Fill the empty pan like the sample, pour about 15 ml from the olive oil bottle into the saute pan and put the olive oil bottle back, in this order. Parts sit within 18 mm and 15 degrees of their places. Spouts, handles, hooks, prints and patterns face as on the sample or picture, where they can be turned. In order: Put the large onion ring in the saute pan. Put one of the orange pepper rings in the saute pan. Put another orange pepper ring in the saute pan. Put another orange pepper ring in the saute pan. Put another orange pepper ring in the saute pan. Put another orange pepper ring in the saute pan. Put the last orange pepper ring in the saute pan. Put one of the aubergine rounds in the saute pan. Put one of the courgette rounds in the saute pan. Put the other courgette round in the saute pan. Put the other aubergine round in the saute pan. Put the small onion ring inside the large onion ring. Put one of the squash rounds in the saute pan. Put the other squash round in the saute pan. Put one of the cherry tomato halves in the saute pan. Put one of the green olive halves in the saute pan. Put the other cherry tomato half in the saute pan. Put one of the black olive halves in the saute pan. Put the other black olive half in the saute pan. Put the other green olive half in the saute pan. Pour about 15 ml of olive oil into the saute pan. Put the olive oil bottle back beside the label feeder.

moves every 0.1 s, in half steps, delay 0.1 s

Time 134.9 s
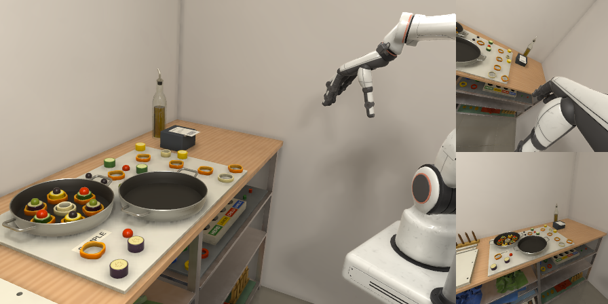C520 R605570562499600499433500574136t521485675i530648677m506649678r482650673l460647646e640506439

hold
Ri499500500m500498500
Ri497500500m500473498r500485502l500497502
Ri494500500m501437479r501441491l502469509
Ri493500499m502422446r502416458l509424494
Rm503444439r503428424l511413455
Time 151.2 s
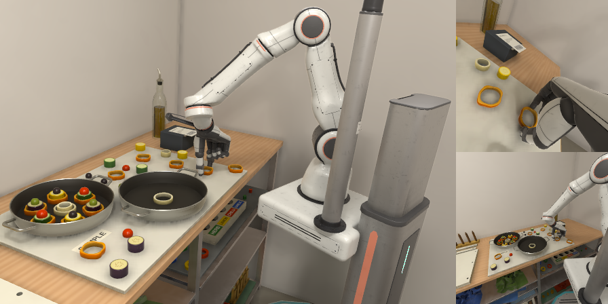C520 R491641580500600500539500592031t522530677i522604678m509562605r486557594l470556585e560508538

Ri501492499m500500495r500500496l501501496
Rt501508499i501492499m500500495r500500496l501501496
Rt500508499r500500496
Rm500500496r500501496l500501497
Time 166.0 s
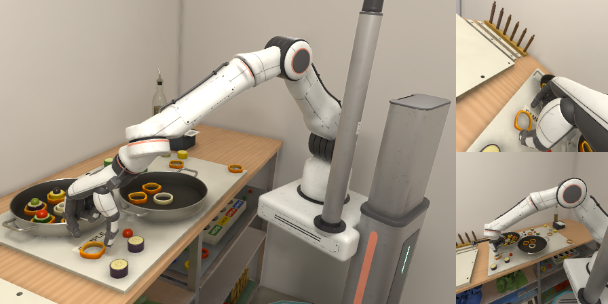C520 R430634449500600500404500529040t521523677i521609678m509561605r486557594l470555584e540527499

hold
hold
R503516500
R501530499
R501532499
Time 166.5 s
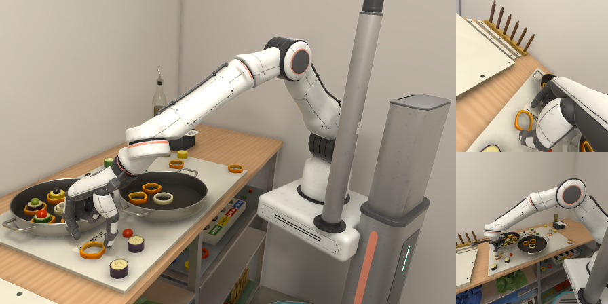C520 R430635449500600500404500529040t521523677i521609678m509561605r486557594l470555584e540527499

R503520500t500504500i500498500
R504510501t500510500i500492500
R501506501t500513500i500488500
Rt500506500i500489500
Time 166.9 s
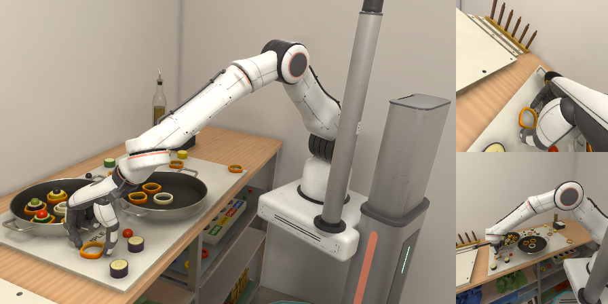C520 R430641448500600500404500529032t521529677i521605678m509561605r486557594l470555584e538529498

Rt500501499i500499500
Rt501505498i501497499m500500499r500500498l501500499
Rt501510498i501494498m500500496r500500496l501501496
Rt501511498i501491498m500500495r500500496
Rm500500495r500500496l501501496
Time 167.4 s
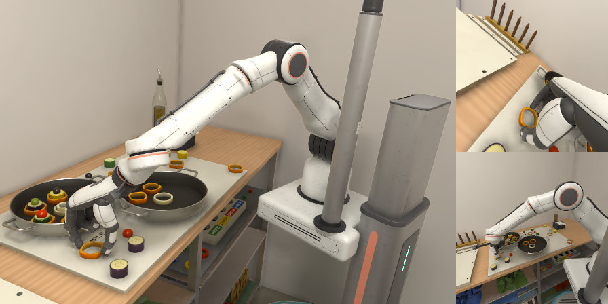C520 R430641448500600500404500529029t521532676i521603678m509561604r486557592l470555583e538529498

Rm500500495r500500496l501501496
Ri501491499m500500496r500500496
R501494501m500500496r500501496l500501497
R503476506m500500496r500501496l500501497
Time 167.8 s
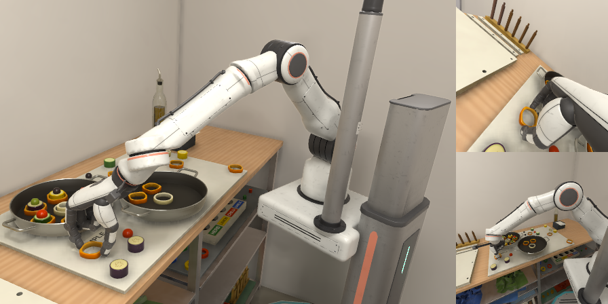C520 R430641448500600500404500529027t522533676i521602677m509562598r486557587l470557578e538529498

R507456513
R519438538m500500496r500501496l500501497
R531434565
R541446586m500501497r499501497l500501498
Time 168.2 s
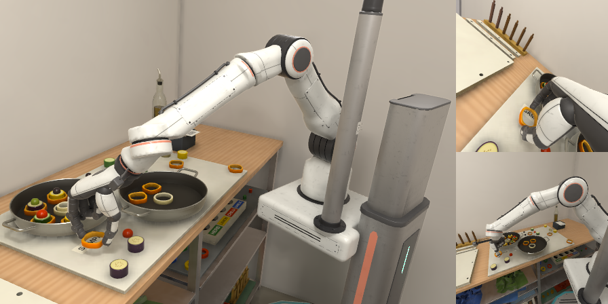C520 R431633452500600500404500529027t522533676i521601678m509562593r486558583l470558574e542524501

R548464596
R551480602t500508499m500502498r499502499l500501499
R548486602
R548492604
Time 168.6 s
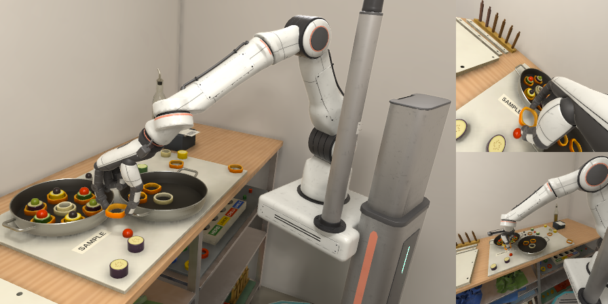C520 R441624472499600499404500529027t522533676i521601678m509563589r486559580l469559572e554513514

R547498600
R547518595
R541534580
R526542551
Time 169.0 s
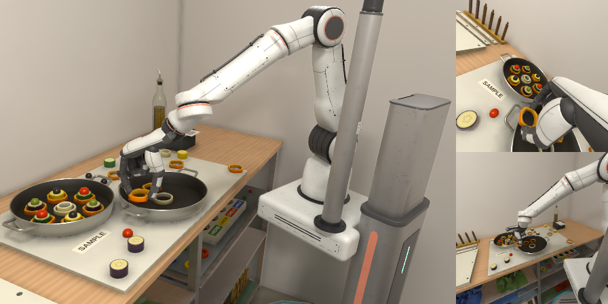C520 R450624491499600499404500529028t521533676i521601678m509564589r486560580l469560572e566507524

R510538518
R503524503
R501508501
hold
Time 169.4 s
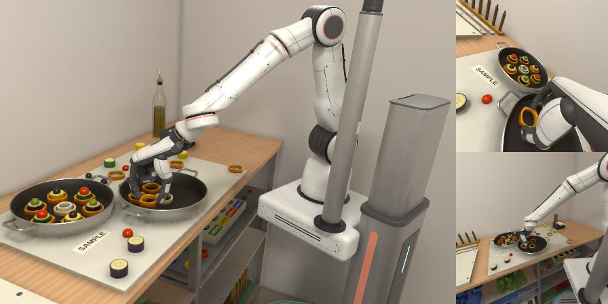C520 R454633500500600499404500529028t521533676i521601678m509564589r486560580l469560572e565507525

hold
hold
hold
R503514500
R503530500
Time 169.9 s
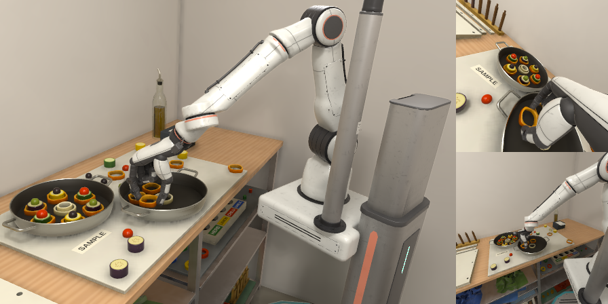C520 R454633500500600500404500529028t521533676i521601678m509564589r486560580l469560572e565507525

R501530501
R501520501t500506499i501494499
R501510501t500502500i500498500
R503506500t500499500i500501500
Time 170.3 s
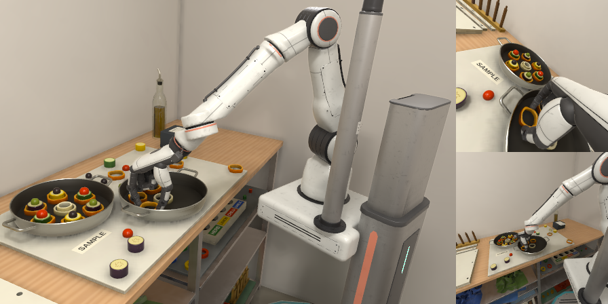C520 R454639500500600500404500529028t521533676i521601678m509564589r486560580l469560572e562508524

Rt500499500i500501500
Rt500498500i500502500
Rt500498500i500502500
Rt500494500i500505500m500499503r500499502l500499502
Rt500493500m500499508r501496504l500500504
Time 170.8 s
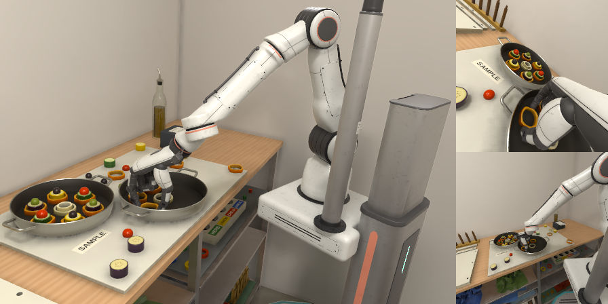C520 R454640500500600500404500529032t521530676i521604678m509564589r486560580l469560572e561508524

Rt500493500m500497511r500498508l500498505
R501496501t500494500m500498510r500499506l501497508
R500478503500502500500t500495500i500502500m500500508r500500505
R496458510500506500500t500499500r500500503l501500504
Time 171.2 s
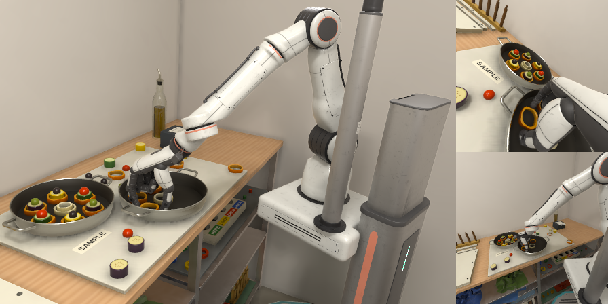C520 R454639500500600500404500530041t521522676i521608678m509561601r486557587l469557580e561508524

R480442534500512500500t500502500i500501500m499501503r500500503l501500502
R461440560500518500500r500500503l501500502
R448454578500520500500m500500501r500500503
R444470585500520500500m500500501r500500503l500499502
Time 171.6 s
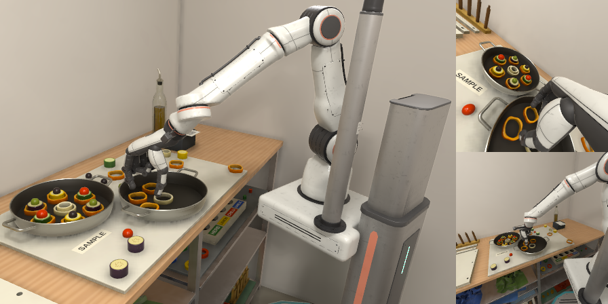C520 R448628509500600499408500539041t521523676i521610678m508562605r486557591l470556583e564507526

R441482591501520501500
R441488591501522501500
R442494589501522501500
R441498588501520501500
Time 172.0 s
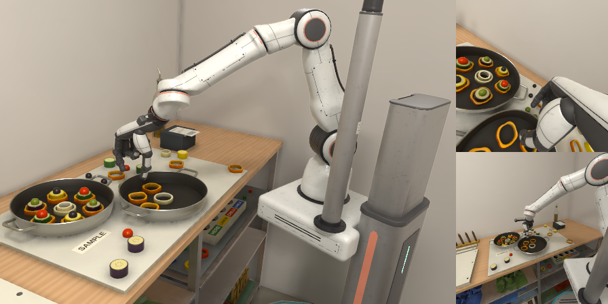C520 R435624528501600499415501553041t521523676i521610678m509562605r486557594l469555585e557509529

R440504589501520501500
R441510588503522503500
R444522585503522503500
R449534577503520503500
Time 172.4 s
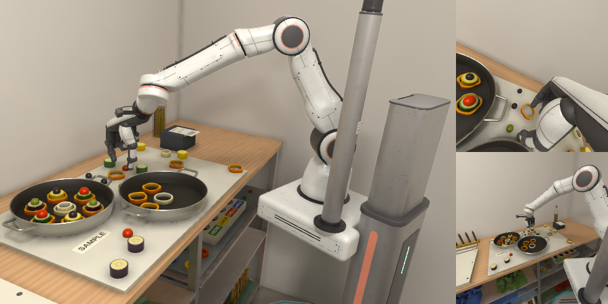C520 R421626546501600499425501566041t521523676i521610678m509562605r486557594l469555585e545515532

R468540552503516503500
R486536526503510503500
R497518506503504503500
hold
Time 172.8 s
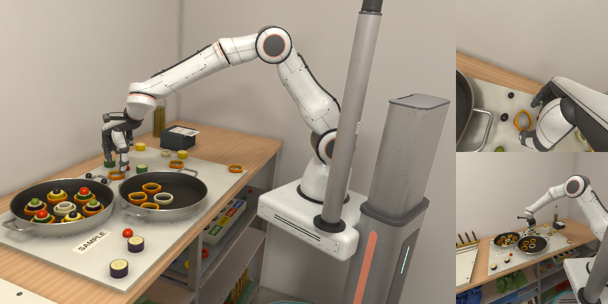C520 R415634556501600499431501573041t521523676i521610678m509562605r486557594l469555585e534522535

hold
R503498500
hold
hold
hold
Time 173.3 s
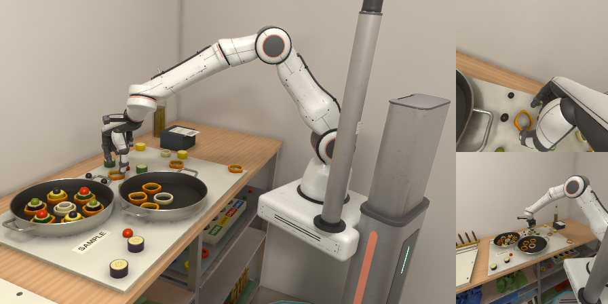C520 R415634556500600500431500573041t521523676i521610678m509562605r486557594l469555585e534522535

R504496499
hold
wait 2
R503516500
R503530500
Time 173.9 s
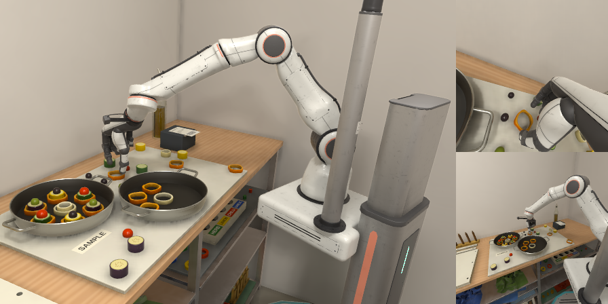C520 R415634556500600500431500573041t521523676i521610678m509562605r486557594l469555585e534522535

R503532500
R501520499t500503500i500497500
R504512499t500509500i500492500
R503502500t500512500i500488500
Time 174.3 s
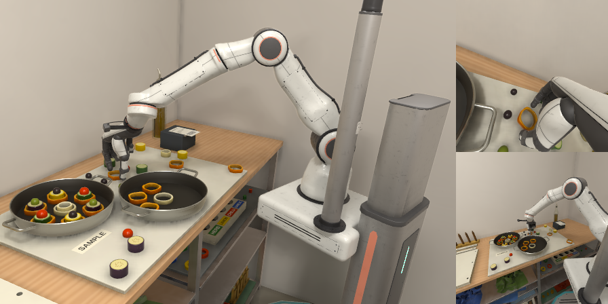C520 R415640556500600500431500573040t521524676i521609678m509562605r486557594l469555585e532524535

R503498500t500501500i500499500
Rt500503499i500497499m500500499r500500499l501500499
Rt501507499i501493499m500500495r500500496l501501496
Rt501509499i501490499
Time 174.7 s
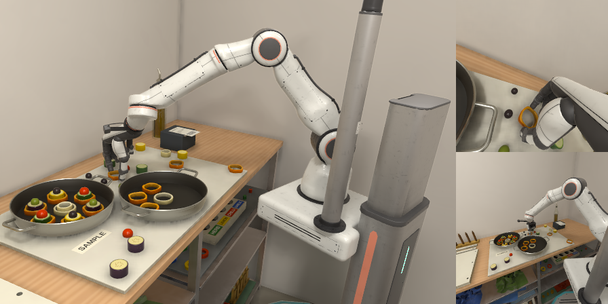C520 R415641556500600500432500573032t521530676i521604678m509562605r486557594l470555585e531524535

Ri501492499m500500495r500500496l501501496
Rt501511498i501491498m500500496r500500496l501501496
Ri501491498m500500496r500500496
Rm500500496r500501496l500501497
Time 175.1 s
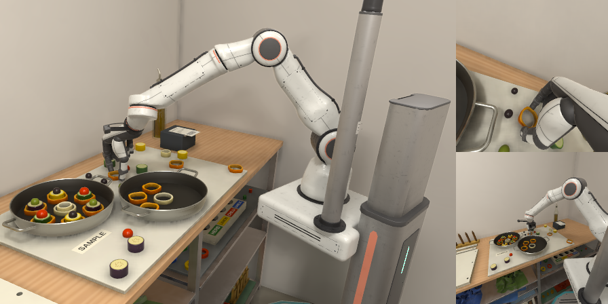C520 R415641556500600500431500573029t521531676i522601678m509562599r486557588l470557580e531524535

R503494500m500500496r500501496l500501497
R504476499m500500496r500501496l500501497
R511454497m500500496r499501496l500501497
R537436489500498500500t501509499m500501496l500501497
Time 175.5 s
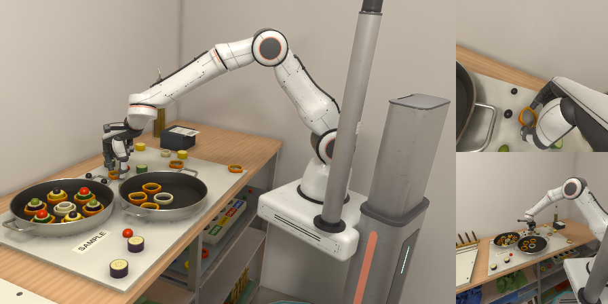C520 R415639556500600500431500573028t521532676i522601678m509562594r486558583l470558575e532524535

R565432477500496500500
R586444467500494500500m500502498r500502498
R602462463500494497500
R606482461500496497500
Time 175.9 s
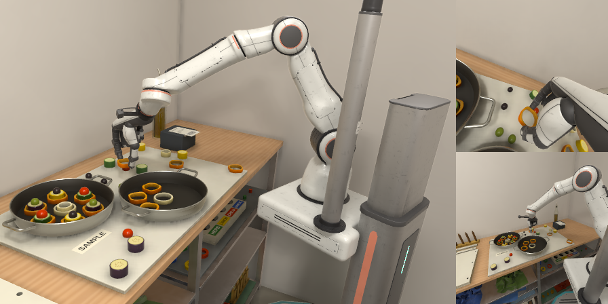C520 R427626551499600500429499571028t522532676i522601678m509563590r486559580l469559573e547514533

R607490460499496499500
R609500459497494497500
R607508460499494496500
R603522461499496496500
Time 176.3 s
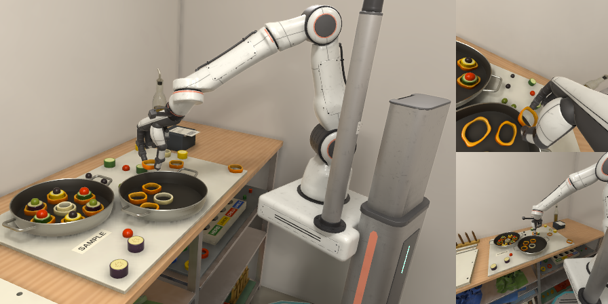C520 R450623543498600500427499568028t522533676i522601678m509564589r486560580l469559572e567506532

R593534466499496496500
R562540477499496496500
R534540489
R511524497
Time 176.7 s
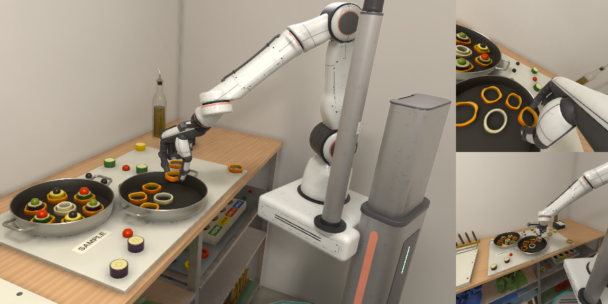C520 R469630536499600500425499566028t522532676i522601678m509564589r486560580l469559572e579504532

R503508500
R501500501
hold
hold
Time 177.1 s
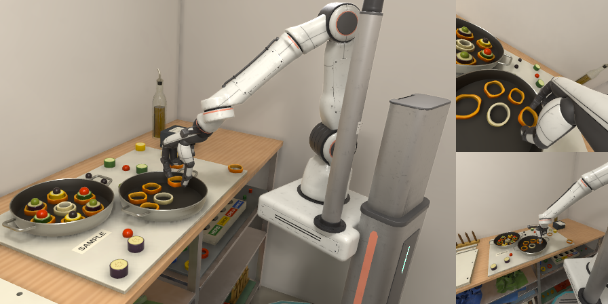C520 R470633535500600500425500566028t522533676i522601678m509564589r486560580l469559572e578504532

hold
hold
R500498503
hold
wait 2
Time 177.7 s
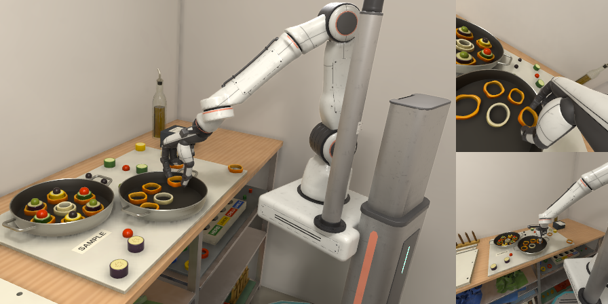C520 R470633535500600500425500566028t522533676i522601678m509564589r486560580l469559572e577504532

R501516501
R501530501
R501530501
R501520501t501507499i500493499r500501500
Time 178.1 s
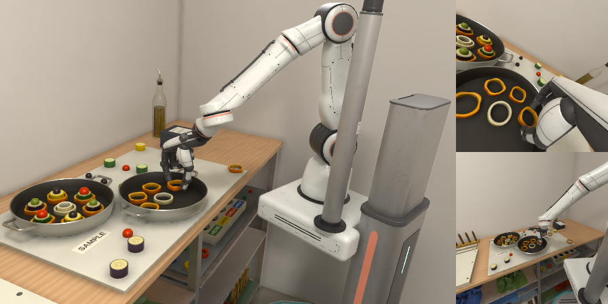C520 R470636536501600500425501566028t522533676i522601678m509564589r486560580l469559572e575504532

R503510500t500502500i500498500
R503504500t500499500i500501500r500499500
R501502501t500499500r500499500
Rt500498500i500502500
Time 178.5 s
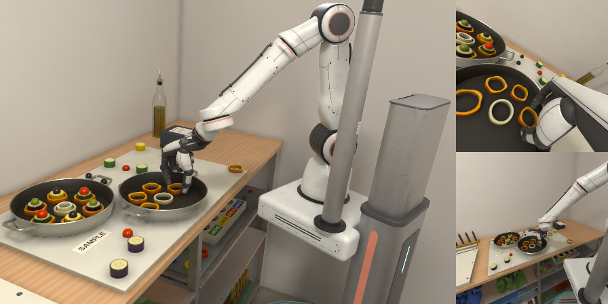C520 R470639535500600500425500566031t521531677i522602678m509564589r486560580l469559572e573505531

Rt500498500i500502500
Rt500494500i500505500m500499502r500500502l500499502
R503498500t500493500i500506500m500499508r500497504
Rt500493500m500497511r500498508l501497507
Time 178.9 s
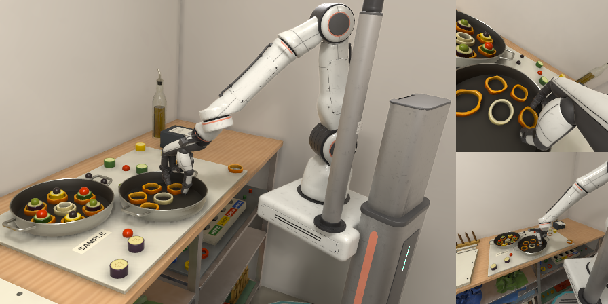C520 R470640536500600500425500566036t521527677i522606678m509563590r486559581l469559573e572505531

Rt500498500i500501500m500498511l501498505
Rm500500508r500500504
R501490501i500501500m500501505r500500503l501498504
R501472501500504500500i500501500r500500503l501498504
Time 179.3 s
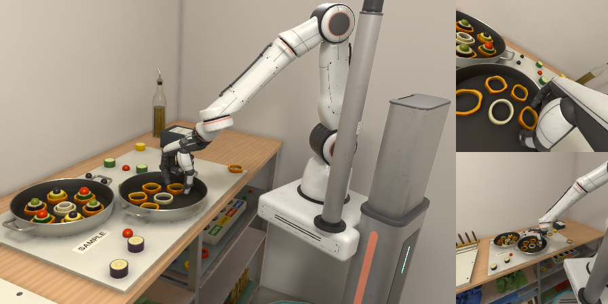C520 R470639535500600500425500566040t521523677i522608678m509562603r486557588l469556579e572505531

R500450511501514501500
R500430525500524500500m500500501r499500503l500500502
R496434547500530500500r499500503l500501502
R492458571500534500500
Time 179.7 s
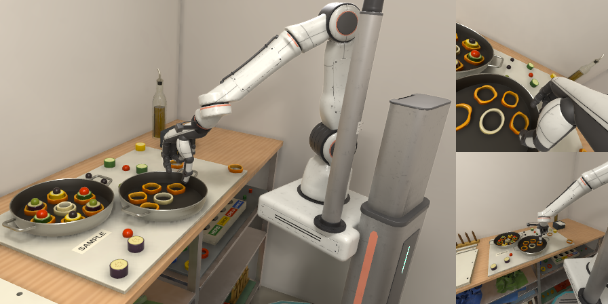C520 R469628539500600500434500575041t521524677i522609678m509562605r486557592l470554583e578504532

R492482588500534500500
R490494595500534500500
R492498593501534499500
R490502595501534499500
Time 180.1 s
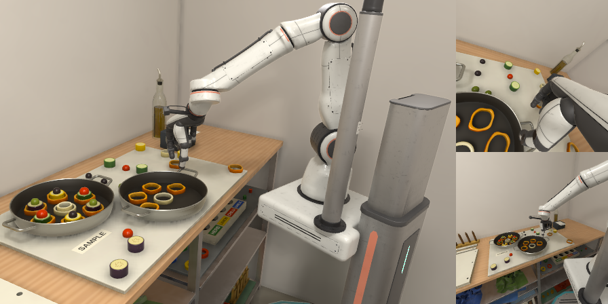C520 R467624557500600499455501589041t521524677i522609678m509562605r486557594l470555585e575504534

R490504595503534500500
R492508593503534500500
R492518591503534500500
R493530583503532500500
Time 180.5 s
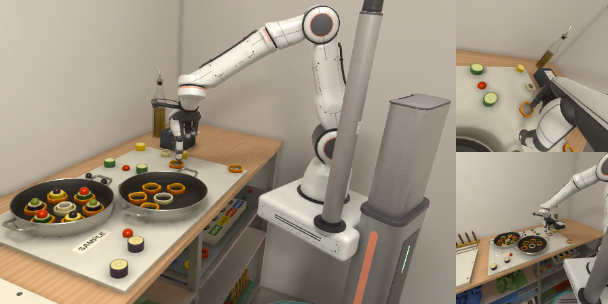C520 R464626577500600498479502598041t521524677i522609678m509562605r486557594l470555585e565506537

R495536565504528501500
R496534538504520501500
R500524514503512500500
R503512506501506501500
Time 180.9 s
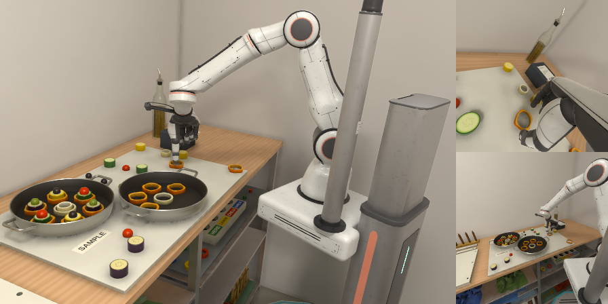C520 R463633589501600499497501600041t521524677i522609678m509562605r486557594l470555585e554510541

hold
hold
hold
hold
hold
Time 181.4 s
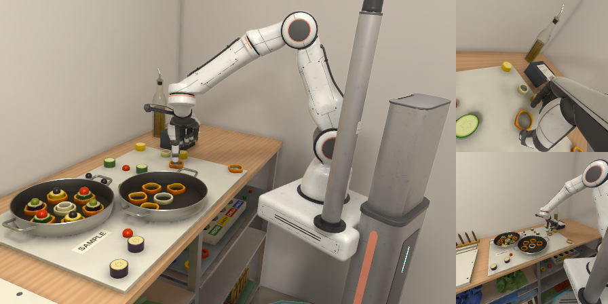C520 R463634589500600500498500600041t521524677i522609678m509562605r486557594l470555585e553511541

R504498499
hold
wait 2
R504514501
R504528501
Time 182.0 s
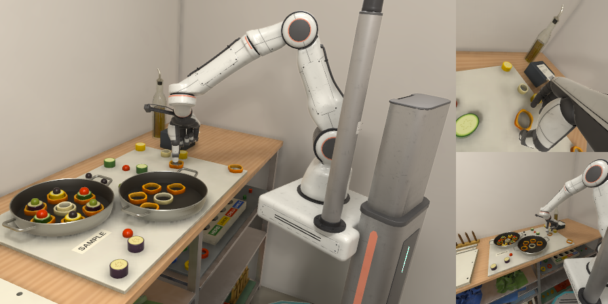C520 R463634589500600500498500600041t521524677i522609678m509562605r486557594l470555585e553511541

R504530501
R503522500t500504500i500498500
R503512500t500509500i500492500
R503504500t500512500i500489500
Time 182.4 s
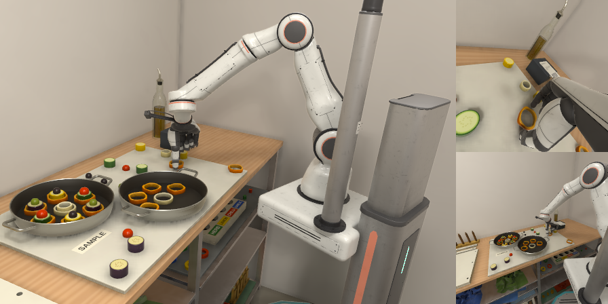C520 R463640589500600500498500600040t521524677i522609678m509562605r486557594l470555585e550512542

R501500501t500505500i500489500
Rt500499500i499500500
Rt500503499i500497499m500500499r500500499l500500499
Rt501509498i501495498m500499495r500500496l501500496
Rt501511498i501492498l501501496
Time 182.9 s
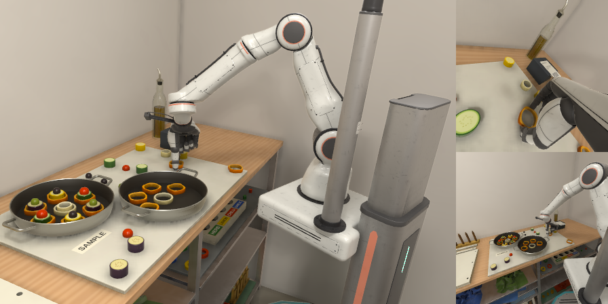C520 R463641589500600500498500600031t521530677i521603678m509562605r486557593l470555584e549513542

Ri501492499m500500495r500500496l502501496
Ri501491499m500500495r500500496l501501496
Rr500501496
R503494500m500500496r500501496l500501497
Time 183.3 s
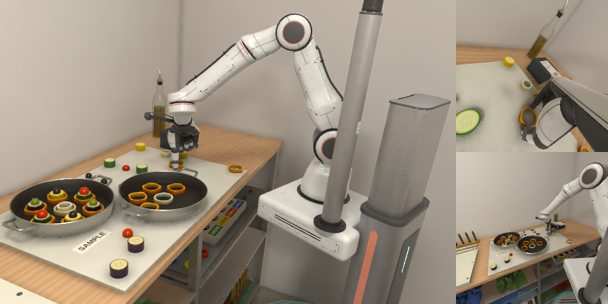C520 R463641589500600500498500600027t522533676i522602678m509562599r486557588l470556579e549513542

R504476496m500500496r500501496l500501497
R506456489500502500500
R513438462500506500500t500509499m500500496r500501496l500501497
R520434432500508500500
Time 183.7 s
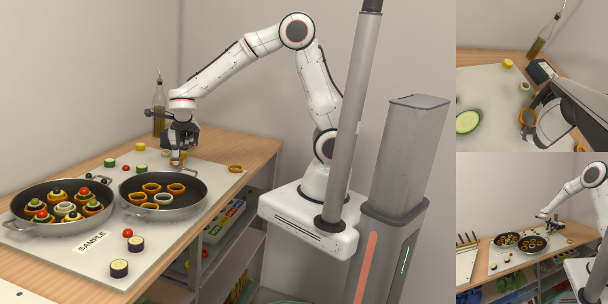C520 R463636588500600500499500600027t522533676i522601678m509561594r486558583l470557575e552511541

R527446411500508500500m500501497r500501497l500501498
R529464397499508499500t501509499i501491499m500502498r499502498l500501498
R529480391499508499500
R531488390499508499500
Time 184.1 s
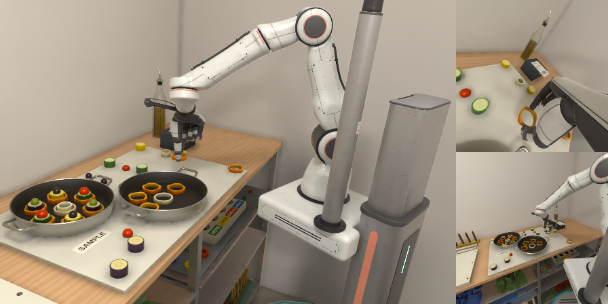C520 R467626573499600501504499600026t521534676i522601678m509562590r486559580l469559573e561508535

R531494390497508497500
R531498390496508499500
R529504391496508499500
R531512392497508497500
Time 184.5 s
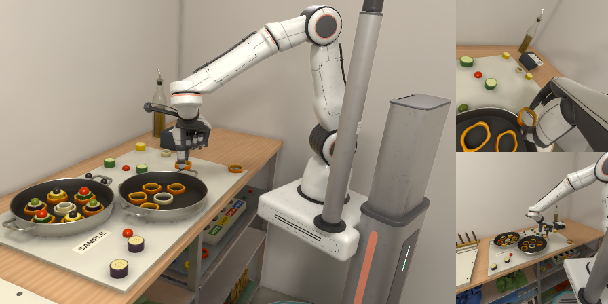C520 R474623546499600501511499599027t521534677i522601678m509563589r485560580l469559572e564507529

R529524397497508497500
R527532405496508499500
R518536436496506499500
R511536466
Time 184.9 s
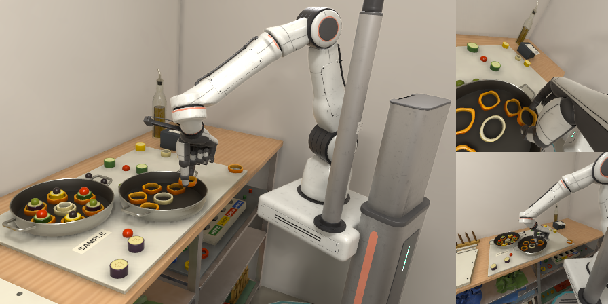C520 R480628524500600501517499599027t521534677i522601678m509563589r485560580l469559572e561508523

R506524489497502500500
hold
hold
hold
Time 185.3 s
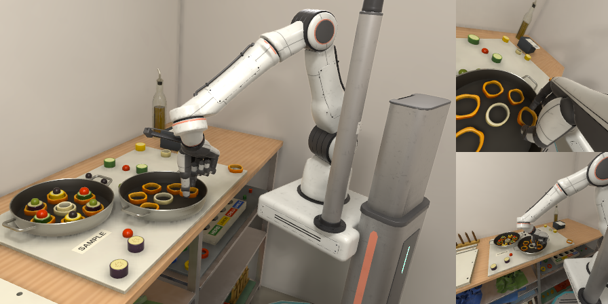C520 R482633520500600501519499598027t521534677i522601678m509563589r485560580l469559572e558510520

R501516501
R503530503
R504530501
R503520500t501507499i501493499
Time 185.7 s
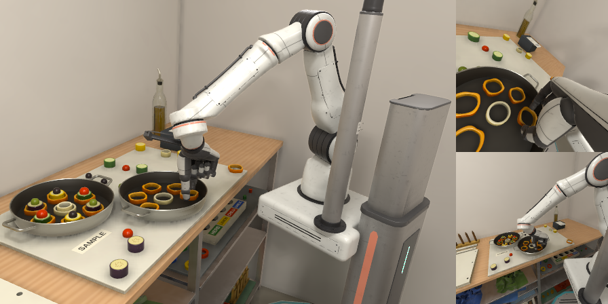C520 R482635520500600500519500598027t521534677i522601678m509563589r485560580l469559572e557510520

R501510501t500502500i500498500
R501504501t500499500i500501500
Rt500499500
Rt500498500i500502500
